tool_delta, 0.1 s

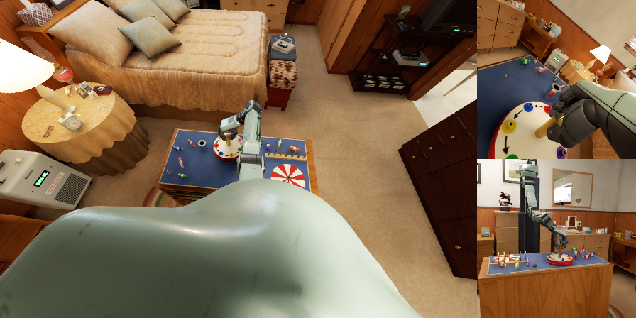R -61 802 590, -6 100 0, -100 -6 5, 19, tips 20 35 149, 31 72 150, 8 73 150, -14 49 75. Base. Head 21 62. Camera 1696, 0 88 48, 100 0 0

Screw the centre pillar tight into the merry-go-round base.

R500500499500498523485t501513497i499494498m500493498r500500498 B500500500 E499500
